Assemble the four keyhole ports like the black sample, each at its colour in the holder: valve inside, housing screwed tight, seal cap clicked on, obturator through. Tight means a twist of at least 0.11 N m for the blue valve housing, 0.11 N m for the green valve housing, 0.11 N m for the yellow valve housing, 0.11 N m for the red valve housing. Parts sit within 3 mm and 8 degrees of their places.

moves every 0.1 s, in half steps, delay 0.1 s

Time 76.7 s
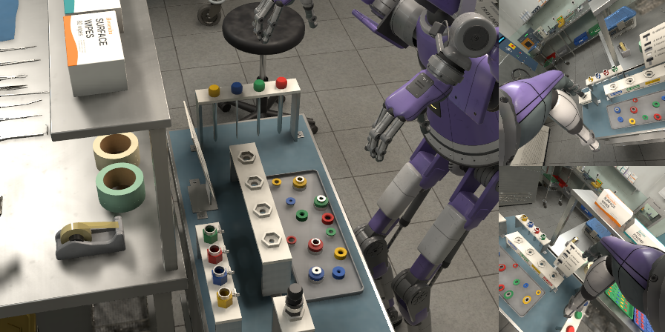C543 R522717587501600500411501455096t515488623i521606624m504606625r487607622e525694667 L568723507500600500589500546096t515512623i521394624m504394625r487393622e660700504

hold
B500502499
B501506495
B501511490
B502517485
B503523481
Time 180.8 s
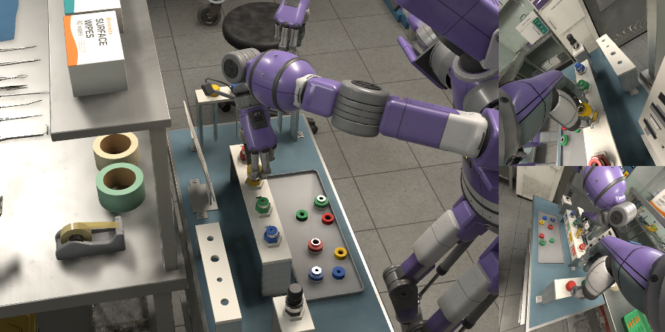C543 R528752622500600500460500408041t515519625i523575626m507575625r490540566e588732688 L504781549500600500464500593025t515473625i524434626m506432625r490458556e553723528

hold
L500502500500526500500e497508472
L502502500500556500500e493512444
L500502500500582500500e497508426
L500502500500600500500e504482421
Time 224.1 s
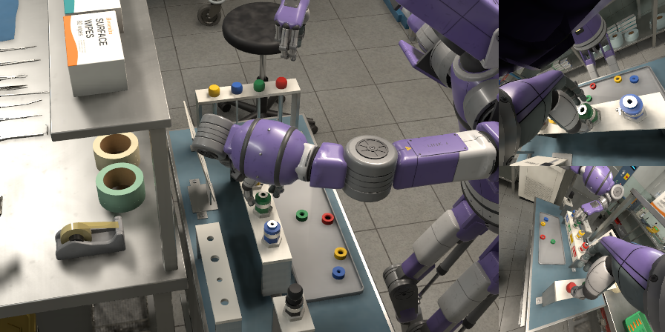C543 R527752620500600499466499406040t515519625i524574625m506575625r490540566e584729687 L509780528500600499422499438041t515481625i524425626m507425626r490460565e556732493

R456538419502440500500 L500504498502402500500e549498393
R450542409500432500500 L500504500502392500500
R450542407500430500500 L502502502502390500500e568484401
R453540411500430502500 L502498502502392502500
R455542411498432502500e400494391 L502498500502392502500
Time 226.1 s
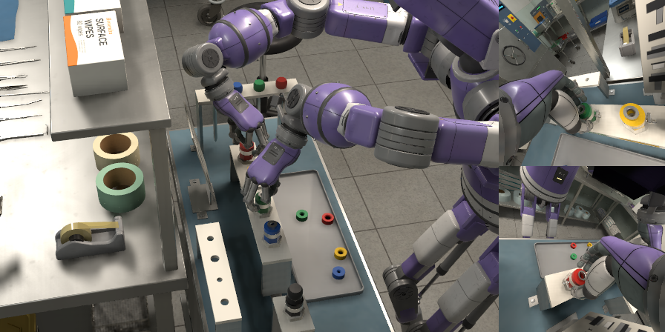C543 R501781570500600500583500444040t515519625i524574625m506575625r490540566e534729625 L509781528500600500556500583040t515481625i524426626m507425626r490460566e562706493

L502502502500390500500e465530573
L502502502500402498500
L500500502500420498500
L500500500500448500500
R502500498
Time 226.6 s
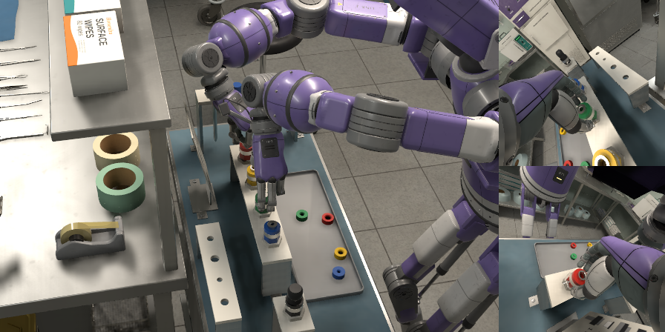C543 R500781570500600500583500444040t515519625i524574625m506575625r490540566e534729625 L509781528500600500473500596040t515481625i524426626m507425626r490460566e556714507

L500500500500496500500
hold
Rt500501500i500499500 Lt500499500i500502500m500502500
Rt500506500i500495500m500495500 Lt500495500i500507500m500506500
hold
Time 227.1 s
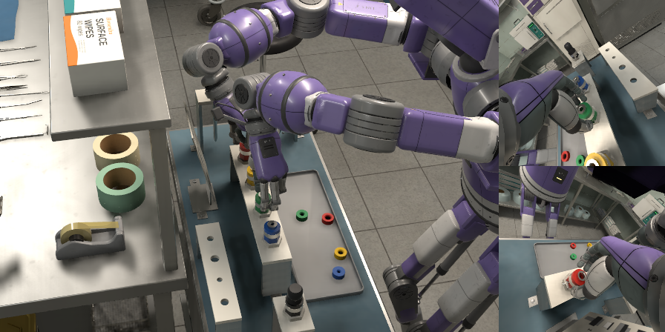C543 R501781570500600500583500444040t515520625i524574625m506575625r490540566e534729625 L509781528500600500469500595039t515480625i524427626m507426626r490460566e556714507

Rt500505500i500495500m500495500 Lt500495500i500507500m500506500
Rt500500499i500495500m500495500 Lt500495500i500507500m500506500
Ri500495500m500495500 Lt500495500i499502500m500506500
Ri500495500m500495500 Lt500497499i499504499m500502499
Ri500500499m500495500 L500500502t500492498i499505498m500503498r500500498
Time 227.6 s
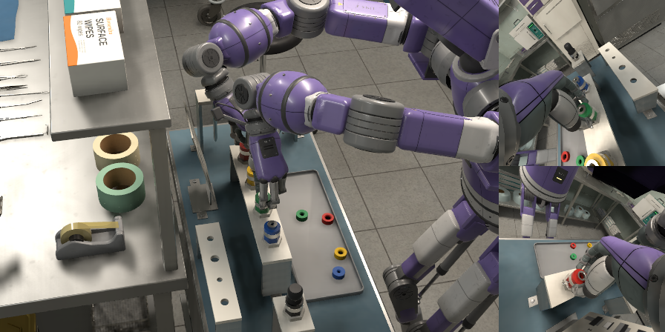C543 R501781570500600500583500444029t515523624i524567626m506566625r490540566e534729625 L509781528500600500469500595028t515476625i524433626m507433627r490460566e556714507

Rt500500501i500499500m500499500 Lt500488497i499508498m499505497r500500497
Rt500505500i500497499m500499499 Lt501487497i499507498
Rt501509499i499494499m500498498r500500497 Lr500500497
R498500502500518500500t500505499i499496499m500498499 L500500500500516500500r500500497
R498500502500544500500t500505499m500497499r500500497 L500500500500540500500e508478485
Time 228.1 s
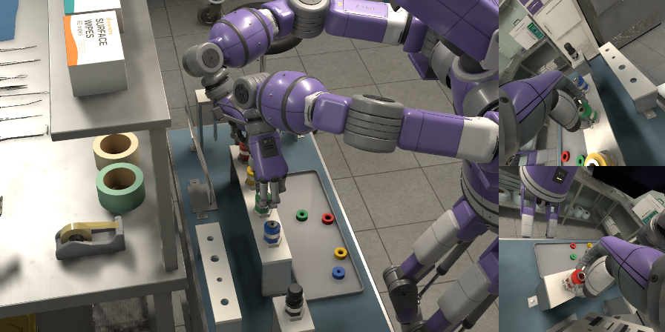C543 R501781570500600500582500443027t515524624i524566625m506565625r490540564e534729627 L509781528500600500470500595026t516475624i524434626m506433625r490460562e556714506

R500500500500572500500t501506499i499495499m500496499r500500497 L500500502500566500500t500489497r500500497
R500500502500594502500t501507499r500500497e530484595 L500500500500588500500
R500500502498606502500t501508498e541470600 L500500500500600500500r500499497
R500500502498610500500t501509498i499494498m500495498r500500497 L502498500500602500500e536472431
R500500502498606500500t501510498i499493498 L500498500500596500500
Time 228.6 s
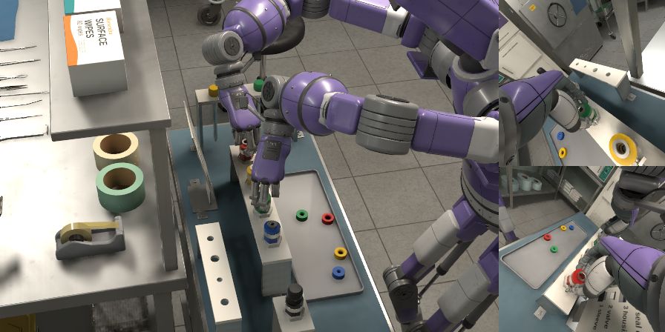C543 R501781570500600501520501402026t515524624i524566625m506565625r490540560e542723648 L509781528500600499540501591026t515475624i524434626m506433625r490459558e562706494

R500500500498598500500r500501497e535440536 L500498500502588500500r500499498e536490433
R500500500498586500500e529418503 L500498502502580500500
R500500502498576500500 L500500500500570500500
R502500502498566500500t502510498r500501499e519426473 L502500500500560500500r500499499
R502500502500562500500e509458479 L502500500500556498500
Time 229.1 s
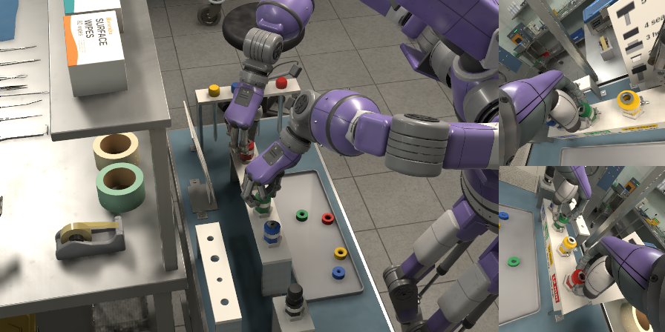C543 R500781570500600500443500418026t514524624i524565625m506565625r490541557e549705649 L509781528500600499592500539026t515475624i524434626m506433625r490458556e571706478

R502500500502568500500e497494488 L500500500502562500500
R502500500500580500500r500501499e483524492 L500500500502574500500
R500500500498588502500e473532477 L502500500500580500500
R500498500500590502500 L500498498500582500500
R500498498500584500500 L500500498502576500500
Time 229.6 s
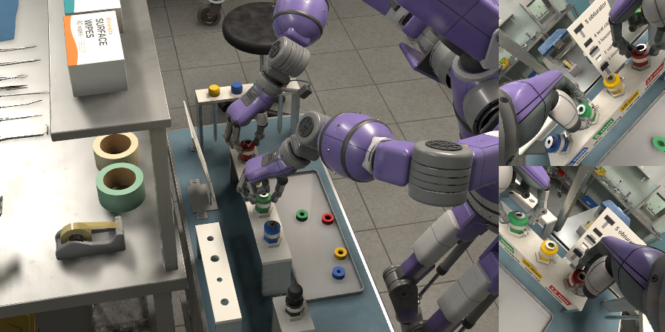C543 R500781570500600499404500473026t515524624i524565625m506565625r490543556e545707643 L509781528500600499597500476026t515475624i524434626m506433625r490457555e579710466

R500498498500580500500e481484430 L500498500502574500500
R500500500500580500500 L500498500500574500500
R502500500500584500500 L498498502500578500500e488594481
R502500500500590498500 L498500500500584500500e477614493
R500500498502600498500 L500502496500594500500
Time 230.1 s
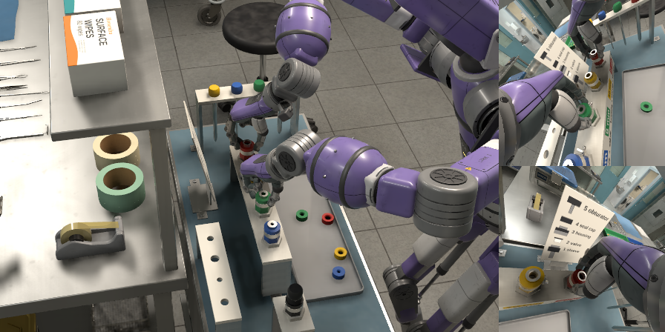C543 R500781570499600499411500546026t515524624i524565625m506565625r490543556e541705625 L509781529501600500559500419026t515475624i524434626m506433625r490457555e577728462

R502500500502610498500e485520411 L500502500500602500500
R502498500500612500500 L500500502500606500500
R502500500500602500500e490530433 L500500502500596500500
R502500498500582498500e497518446 L500500502500578500500
R502500498500556498500 L500498502498554502500
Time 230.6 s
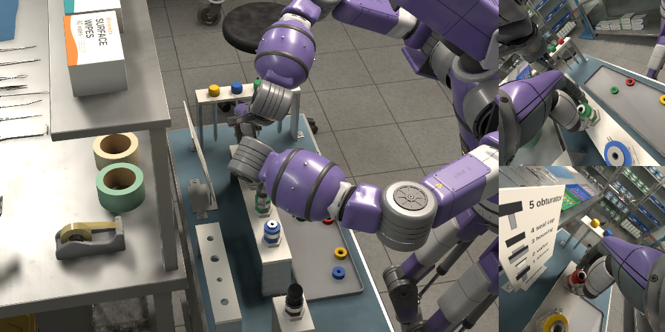C543 R500781570500600500485500599026t515524624i524565625m506565625r490543556e538711606 L509781528501600501476501403026t515475624i524434626m506433625r490457555e564736477

R502500498500526500500 L500498502498526502500
Rt501508498i499495499m500497499 L500500500498508500500
Rt501506499m500498500
hold
hold
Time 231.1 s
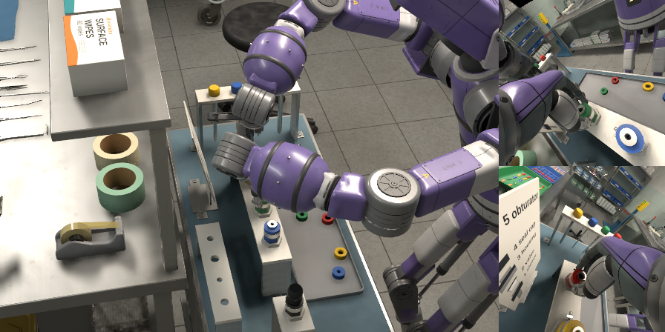C543 R500781570500600500503500600026t515524624i524566625m506565625r490543556e538712604 L509781528500600500459500409026t515475624i524434626m506433625r490457555e562736480

Rr500500501
Rt501505499i500496499 Lt500491498i499505498m500503499
Rt500502500i500499500m500499500r499500500 Lt500497500i500502500m500501500
R500500500500498500500t500499500i500501500m500501500r500500499 L500498500500498500500t500501500i500499500m500499500
R500500500500494500500t500499500i500501500m500502500 L500498500500494500500t500501500i500499500m500499500
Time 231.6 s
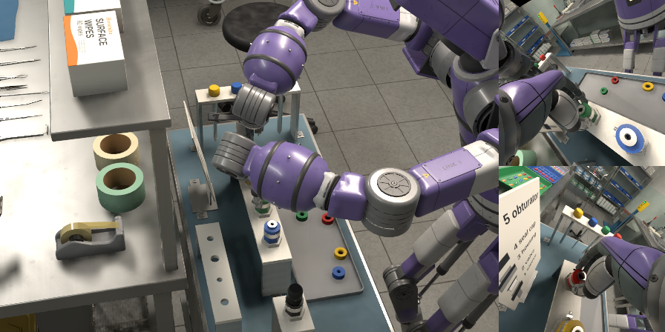C543 R500781570500600500502500600028t515523624i524566626m506566626r490543556e538712604 L509781528500600500459500409028t515476624i524434626m506433625r490457555e562736480

R500498500500488500500t500498500i500502500m500502500 L500500500500488500500t500502500i500498500m500498500
R500498500500468500500t500497500i500502500m500503500 L500500500500470500500t500502500i500497500m500497500
R500500500500444500500t500495500i500507500m500506500r500499502 L500500500500448500500t500505500i500494500m500495500r500501502
R500500500500420500500t500498500m500506500r500499505 L502500498500424500500t500504500i500494500m500495500r500501505
R500500500500402498500r500497506e512466563 L502500500500406500500t500501500r500501505e558482430
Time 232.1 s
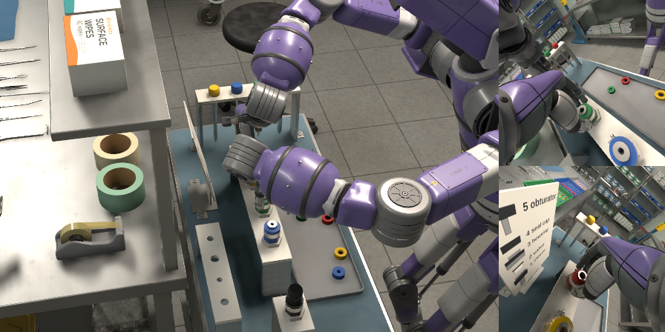C543 R500781570500600500463500593039t515519624i524573626m506572626r490542557e539708610 L509781528501600499496499400038t515481624i524428626m506428625r490458557e568736470

R502500502500396498500i500501500r500498506 L502500500500402502500r500501505
R502500502500396500500r500499505 L500500500500402502500r500501505
R500500502500402500500r500500504e517490585 L500500502502406500500r500501505e537458471
R498500500500406500500r500500503 L500500502502412500500
R500500500500408500500 L502500500500414500500
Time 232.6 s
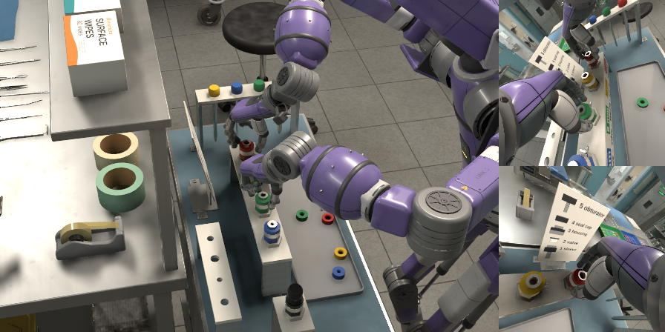C543 R501781570500600500403500525040t515519624i524574626m507574626r490540565e543704631 L509781528501600499574499433039t515480624i524426626m506426626r490460565e579726460

R500500502500412500500e520514582 L500500500500416500500r500500501e495490507
R498500502500412498500 L498500500500416502500
R498502500500412498500e517538574 L498500500500416502500
R498502502498414498500 L498500500500416500500
R499502504498418498500 L498500500500420500500
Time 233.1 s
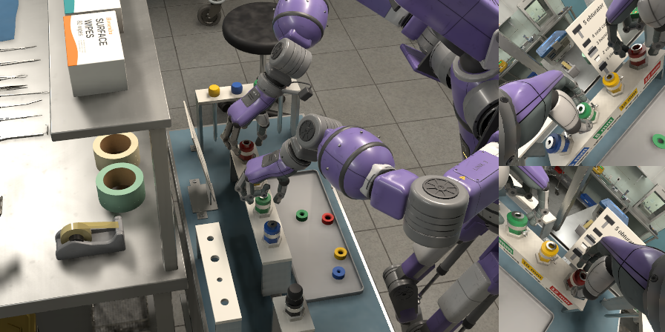C543 R501781570500600501416501446040t515519624i524574626m507574626r490540566e547711650 L509781528500600500600500503039t515480624i524426626m506426626r490460566e574724465

R498500500498424500500 L498500500500426500500
R498502498500426500500e496546519 L500500500500428500500e460488553
R498500498500424500500e487572512 L500500500500428500500e461480559
R498502500500420500500e480588500 L498500500498426498500
R500504502500414500500e473588481 L498502500498422498500e462494565
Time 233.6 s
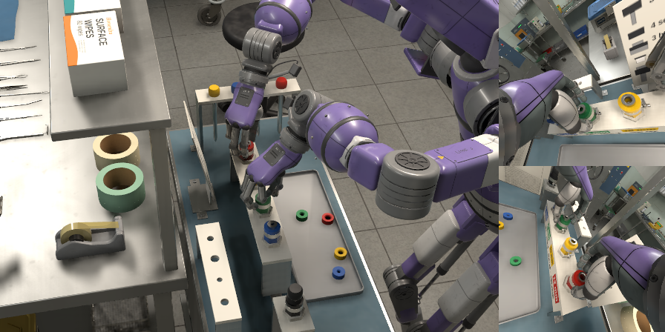C543 R501781570500600500470500405040t515519624i524574626m507574626r490540566e546726655 L509781528500600500577500564039t515480624i524426626m506426626r490460566e564721479

R500502502500404500500 L500500500500412500500e463488575
R500500500500396500500 L500502500500404500500e470466586
R500498498500390500500 L500500500500398500500e475470588
R500500498500392500500 L500498500498400500500e478486581
R500504498502408500500 L500502500498414500500e483504561
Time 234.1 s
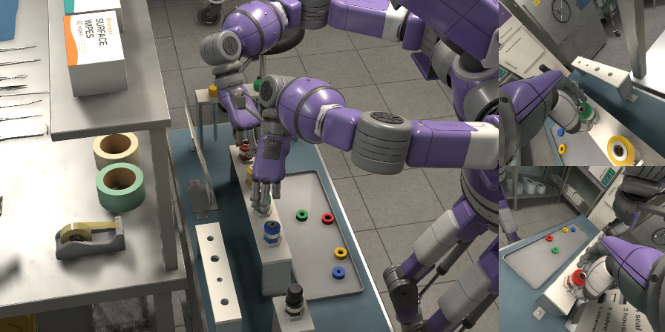C543 R501782570501600499559499419039t515519624i524574626m507574626r490540566e536736637 L509782528500600500500500600039t515480624i524426626m506426626r490460566e557716500

R500498498502426502500 L500498500500434500500e490500546
R500498498502458502500 L502500500500462500500
L500500500
R500500502502498502500
hold
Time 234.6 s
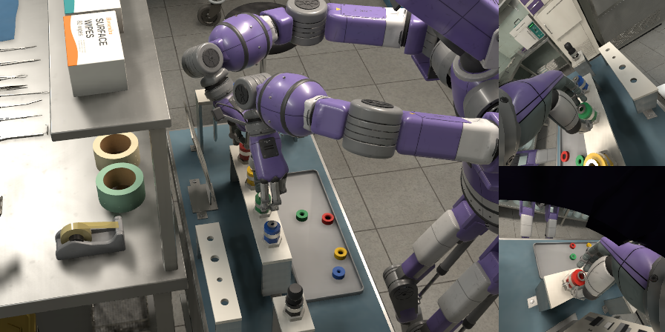C543 R501781570500600500583499444039t515519624i524574626m507574626r490540566e534735626 L509781528500600500468500595039t515480624i524426626m506426626r490460566e555716506

hold
R500500500500500500500t500503500i500496500m500497500 Lt500497500i500504500m501503500
Rt500505500i500494500m500494500 Lt500495500i500506500m501505500
Rt500505500i500494500 Li500507500m500505500
Rt500505500i500494500m500494500 Lt500496500i500507500m500506500
Rt500505500i500494500m500494500 Lt500496500i500504500m500506500
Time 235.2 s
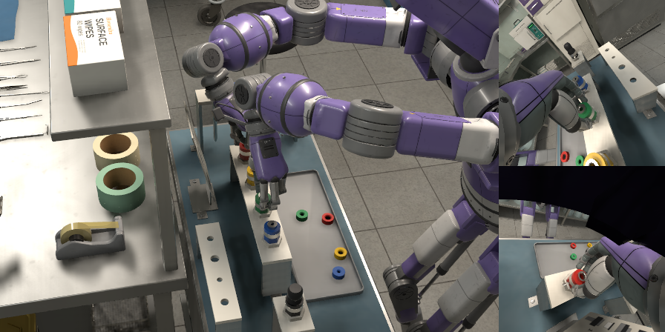C543 R501781570500600500583500444030t515523624i524568626m506568626r490540566e534735626 L509781528500600500469500595030t515476624i524432626m506431626r490460566e555716506

Rt500499500i500498500m500494500 Lt500501500i499501499m500506500
Rt501503499i499497499m500498499 Lt500497499i499504499m500501499
R498500500t501509498i499496498m500498498r500500498 Lt501492498i499506498m500502498r500500498
Rt501513497i499495498m500498498r500500497 Lt501490498r500500497
Rm500496499 Lm500503499
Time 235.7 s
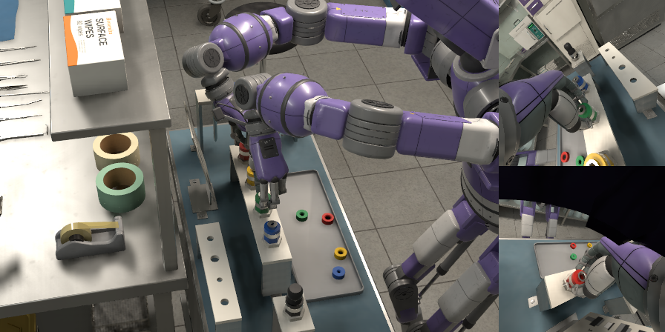C543 R501781570500600500583500444027t515524624i524566625m507566625r490540565e534735626 L509781528500600500469500595027t515475624i524434626m506434625r490460565e555716506

R500500500500504500500i499494499m500495499r500500497 L500500500500504500500r500500497
R500500500500528500500m499495498r500500497 L500500500500526500500i499506499r500500497
R500500500500554500500e511498559 L500500500500550500500
R500500502500582500500t501511498i499493498r500500497 L500500500500576500500r500500497
R500500500500602500500m500495498e533490601 L500498500500594500500t500491498m500504499e526466446
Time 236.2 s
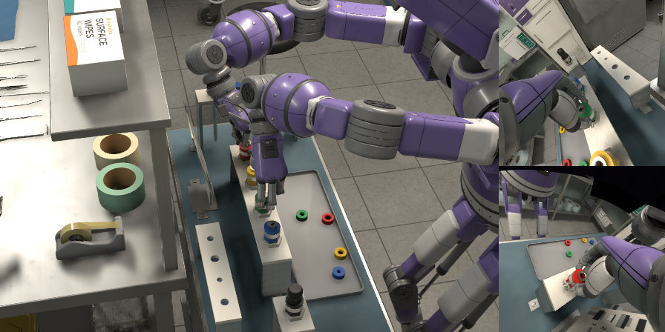C543 R501781570500600501564500423026t515525624i524566626m506566625r490540560e536735637 L509781528500600499494501600026t515475624i524434626m506433625r490460561e557713501

R500500500498608502500r500501497 L500498500502602500500t500490497i499507498r500499497
R500500500498608502500t500512497 L500500500502602500500t501489497m500505498
R500500500498600500500e535458558 L500500502500592500500t501489498i499508498r500499498e534486433
R500500500498590500500r500501499 L500500502500582500500r500499498
R500498502498584500500 L500498500500576500500
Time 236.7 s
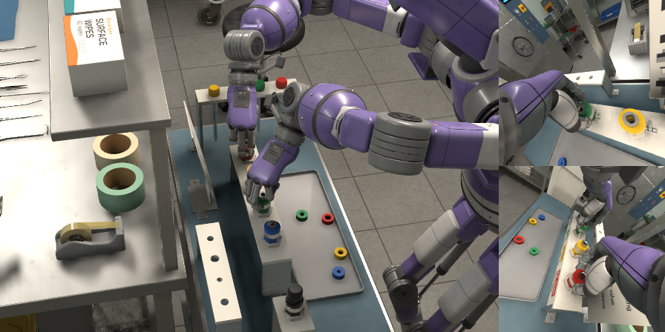C543 R501781570500600501476501403026t514525624i524565625m506566625r490541557e545727655 L509781528500600499574501568026t515475624i524434626m507434625r490458557e566708484

R500500500498582500500e513456504 L502500498500574498500e537504441
R500500500500580500500t502512498r500501499e503472496 L502500500502574500500
R500498500500584500500e490502483 L500500500502578500500
R500498500500596500500 L500500500502588498500
R498498500498600500500 L500500500500592500500
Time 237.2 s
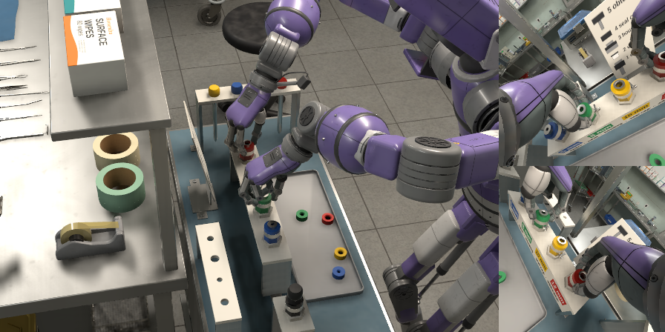C543 R501781570501600500416501446026t514525624i524566625m506566625r490543556e545722653 L509781528500600500600500503026t515475624i524434626m507434625r490458556e576711468

R498498500500592502500 L500500500500584502500
R500498500500586502500e471486429 L500500500500578500500
R500500500500580500500 L500500500502574500500
R500500500500580498500e479484424 L500498500502574500500e496560484
R500498500502580498500e482482422 L498498500500574500500e487580492
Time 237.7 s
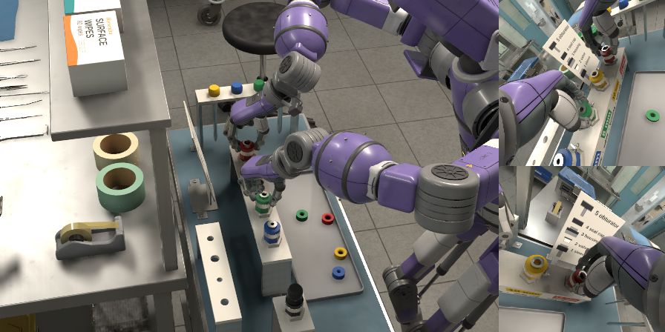C543 R501782570500600499403500522026t514525624i524566625m506566625r490543556e538719636 L509781528500600500576500435026t515475624i524434626m507434625r490458556e579721461

R500498500502592500500 L500500498500586500500e475584507
R500502500502604500500e486492405 L500504500500598500500
R502502500502608498500e500468401 L500500502500602500500
R502500500500608498500e508462404 L500500502500602500500
R500496500500596500500 L500500502500592500500
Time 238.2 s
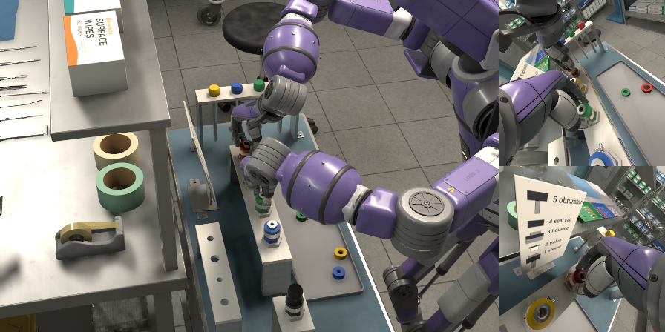C543 R501782570501600500457501590026t514525625i524566625m506566625r490543556e537713612 L509781528501600500503500400026t515475624i524434626m507434625r490458556e568735471

R500498500500576500500e498514450 L502502502500574500500
R500498500500548500500 L500498502498546502500
L500498502498518500500
Li499506498m499503499r500499500
hold
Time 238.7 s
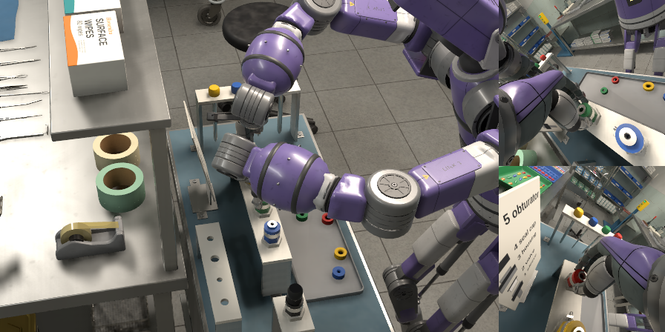C543 R500781570500600500503500600026t514525625i524566625m506566625r490543556e537715605 L509781528501600501459501409026t515475624i524435626m507434625r490458556e562736480

Rt502510498i499494499m500495499 Lt500490498i499505499
Rt501504499i499498499m500498499 L500500500t500496499i500502500m500501500
R502500500500498500500t500499500i500501500m500501500 L500500500500498500500t500501500i500499500m501500500r500501500
R502500500500496500500 L500500500500494500500m501499500
R500500500500490500500t500498500i500502500m500502500 L502500500500490500500t500502500i500498500m501498500
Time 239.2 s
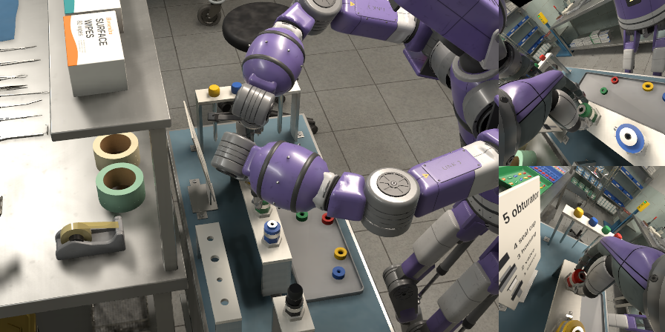C543 R501782570500600500502500600028t514524625i524567625m506567625r490543556e537715606 L509781528501600500460500409028t515476625i525433626m506434625r490457556e562736480

R500500500500472500500t500498500i500502500m500502500 L502500500500474500500t500502500i500498500m500497500
R500500500500450500500t500496500i500505500m500505500 L500502500500456500500t500504500i500495500m500495500
R500502500500426500500i500505500m500505500r500498505e507472539 L500502498498432500500t500504500i499494500m500495500r500501505e543492442
R500502500500408500500r500497506 L500504498498414500500t500502500m500496500r500502507
R500502500500398500500t501499500r500498508 L502502500500404502500r500502508
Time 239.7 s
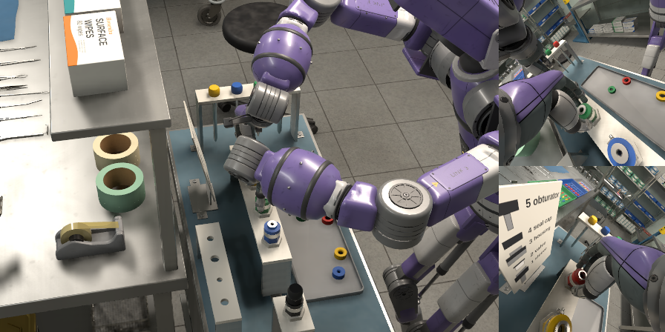C543 R500782570500600500459500591037t514520625i524573626m506573625r490541558e538710614 L509782528501600499499499400038t515481625i524428626m507428625r490459558e570735468

R500502500500394500500e512482581 L502504500502402502500r500501505e550466449
R500502502500400500500r500500504 L500502500502408502500r500500503
R500502502500410500500i499500500e518494578 L500502502502416500500r500500502
R500504500500416500500 L500502502500422500500
R500502500500426500500 L500500500500430500500r500500501
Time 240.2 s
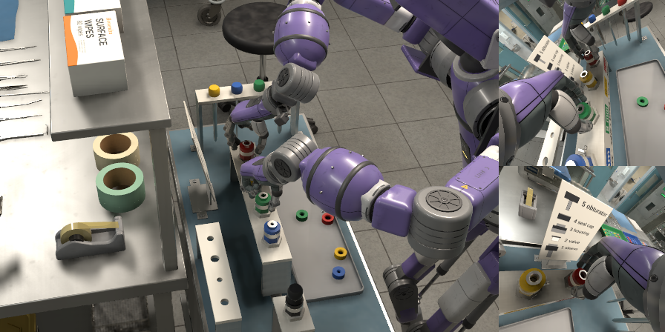C543 R501782570500600500403500524039t515520625i524574626m506574625r490540566e542708634 L509783528500600500573499432039t515481625i524426626m507427625r490460565e579725460

R500502502500446500500 L500500500502448502500
R500500502498474500500 L498500500502474500500
L498500498500492500500
R498500498500500498500
L500500500
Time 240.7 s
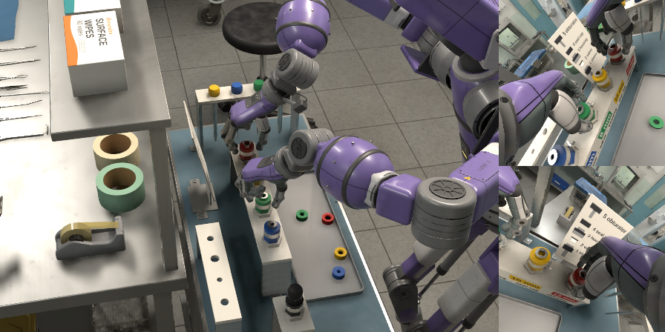C543 R501783570500600500400500492039t515520625i523574626m506574625r490540566e543710642 L509783528500600500590500457039t515481625i524426626m507427625r490460566e579723461

R500500500
Rt500506500i500495500m500495500 Lt500494500i500506500m500505500
hold
Ri500494500m500495500 Li500507500m500505500
Rt500505500i500494500m500495500 Lt500495500i500507500m500505500
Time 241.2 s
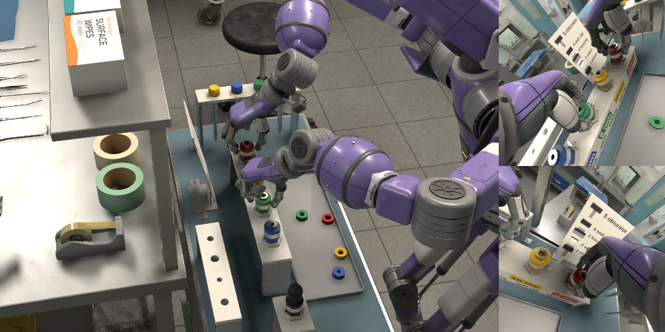C543 R501783570500600500400500492030t515524625i523569626m506569625r490540566e543710641 L509783528500600500590500457030t515476625i524431626m507431625r490460566e579723461

Rt500500499i500494500m500495500 Lt501500500i500507500m500505500
Rt500501500i500499500m500499500 Lt500496499i500503499m500502499
Rt501511497i500496498m500496498r500501499 Lt501486496i499506497m499505497r500500498
Rt502522494i499492497m500493496r500500497 Lt502475492i498510496m499508496r500500497
Rt503528491i498488496m500489495 Lt503473491i498512496m499511496
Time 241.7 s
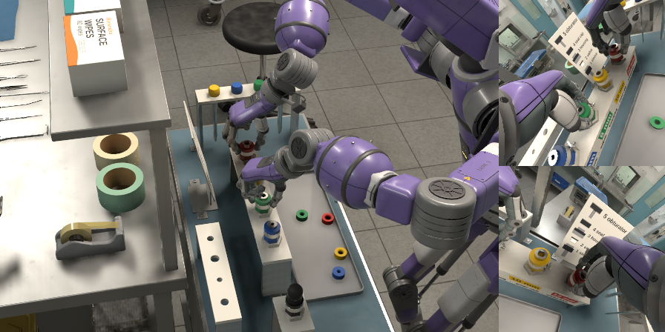C543 R501783570500600500400500492026t515525624i524566625m506567625r490540565e543710641 L509783528500600500590500457026t515475624i524435625m506433625r490460565e579723461

R500500500t502526492r500500497 Li498513496r500500497
R500500500500512500500i498487496m499488496r500500497 L500500500500510500500t503476492r500500497
R500500500500536500500e492490467 L500500500500534500500
R500500500500552500500r500500497 L500500500500552500500m500511496r500500497
R500500500500556502500 L500500500500556500500
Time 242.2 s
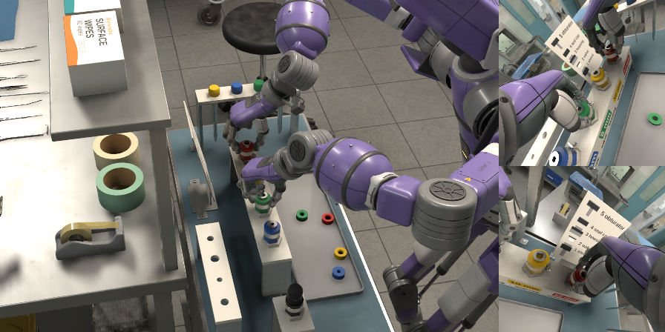C543 R501783570501600500400501509024t515527624i524566625m505566625r490540561e542708636 L509783528500600500582500443024t515473624i524435625m506433625r490460561e579725460

R500500500500556502500r500501497e487496447 L500500500500556500500t502476492r500499497
R500500500500550500500 L500500500500552500500
R500500500500548500500 L500500502500550500500
R500500502500546500500t506524492r500501499e493500461 L500500502500548500500t498476492i498514496r500499499
R500500500500536500500 L500498502500536500500
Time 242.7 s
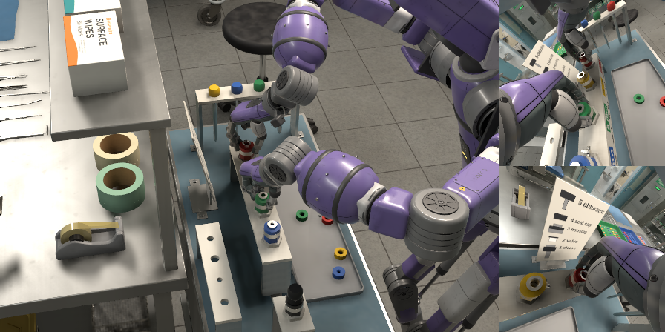C543 R501783570500600499416500554024t513527624i524566625m505567625r490541557e539708624 L509783528500600500547500412024t517473624i524435625m505434625r490459557e576732462

R500500500 L500498502500520500500
Rt506525492m500488495r500501499 Lr500499499
R500500502500500500500
hold
R500500500500510500500 L500500500500510500500
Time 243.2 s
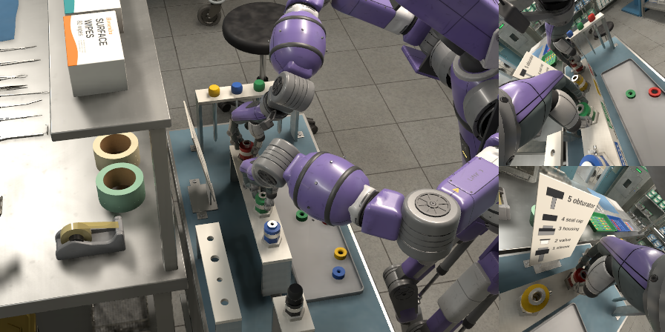C543 R501783570500600500423500563024t514527624i524566625m505567625r490543556e539708622 L509783528500600500535500406024t517474624i524435626m505434625r490457556e575732463

R500500500500530500500 L500500500500530500500t498475492
R500500500500538500500 L500500502500536500500
L500500502500524500500
R502498502500508500500
hold
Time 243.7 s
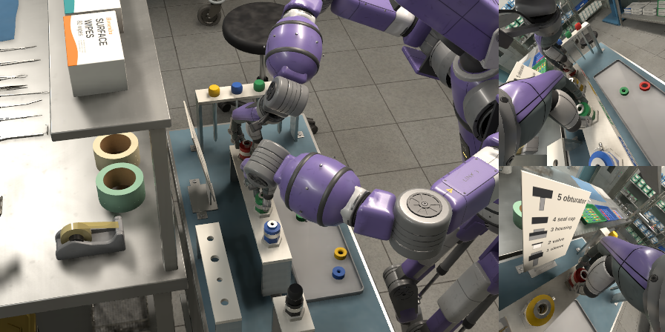C543 R500783570500600500436500577024t513527624i524566625m506567625r490543556e538710618 L509783528500600500516500401024t517474624i524435626m505434625r490457556e572735466

Rt508525492m500487495 Lt496475492
R500500500500510500500 L500500500500510500500
R500500500500530500500e499502476 L500500500500530500500e484500518
R500500500500536500500 L500500500500536500500
R500500500500522500500 L500500500500522500500
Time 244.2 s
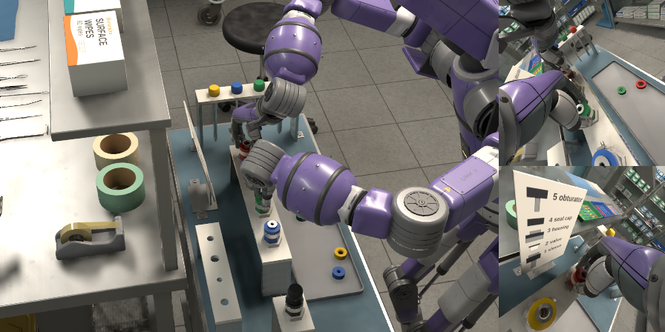C543 R500783570500600500447500585024t513527624i524566625m506567625r490543556e538710614 L509783528500600500504500400024t517474624i523435626m505434625r490457556e569735469

Rt510525491i497487496
Lt493475491
L500500502500502500500
L500500502500512500500
Rt512525491 L500500500500532500500
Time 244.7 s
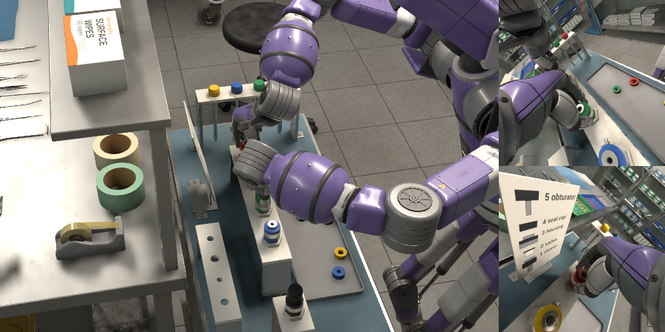C543 R500783570500600500452500588024t512527624i524566625m506567625r490543556e538711614 L509783528500600500497500400024t518474624i523435626m505434625r490457556e569735470

L500500500500538500500t492475492m501509497
L500500502500524500500
hold
Lt490476491i499512496
hold
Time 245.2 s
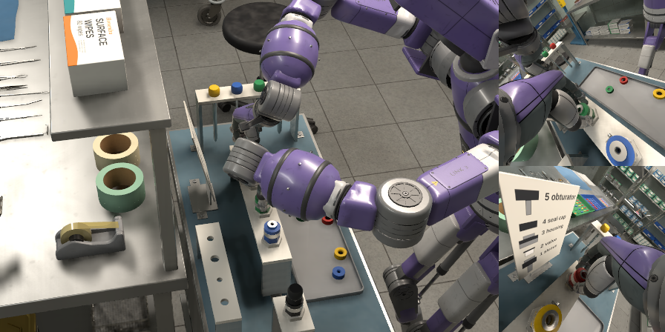C543 R500783570500600500452500587024t513527624i524566625m506567625r490543556e538711614 L509783528501600500479500402023t518473624i524436625m506434625r490457556e566736474

L496500502500512500500
L496500502500532500500
Rt512525492i497486496 L496500502500538502500
L496500502500524502500t488476491i498511497
hold
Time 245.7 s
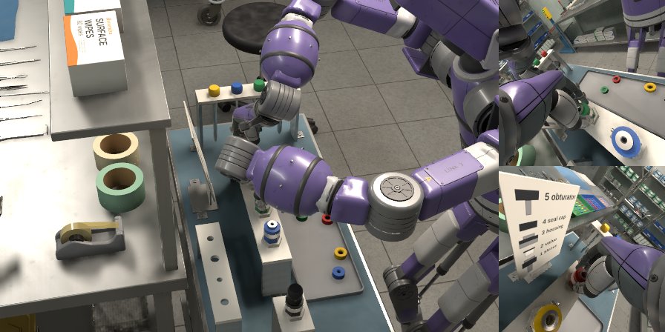C543 R500783570500600500452500587024t518528624i524565625m506567625r490543556e538711614 L509783528500600500461500408023t520473624i525436625m506434625r490457556e563737479

R502500502
Rt501522492m500486494
hold
L498500502500512500500
Rt499522492 L498500502500532500500e480492535
L500500504500538500500
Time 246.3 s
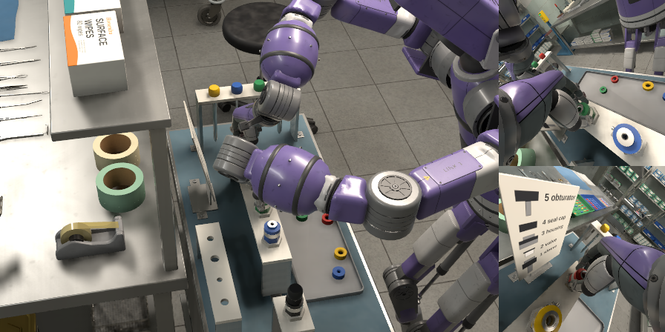C543 R500783570500600500452500588022t522529624i524565625m507567625r490543556e538711614 L509783528500600500456500410024t514473624i525435626m506434625r490457556e561736482

Rt498522492i498488496 L500500504500524500500
L502500502
Lt505477493i496517494m500509496
Rt497523492 L502498498498502500500t511483496i496518494m500509497
Lt513482496
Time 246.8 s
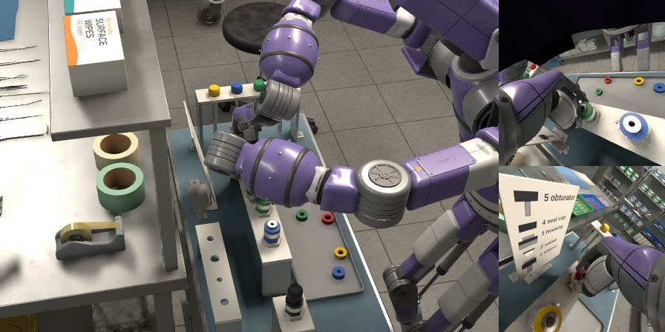C543 R500783570500600499452500588022t521528624i524564625m507567625r490543556e538711614 L509783529501600501444501417015t501466621i525436626m506438624r490457556e559736485

Lt514481496
Lt514480495
L501502496t515479494m499507497
Rt498512497i499495499m500493498 Lt508489498i498509498m500504499
Rt501500500i500500501m500499500 L501502496498498500500t499500500i500501500m500501500
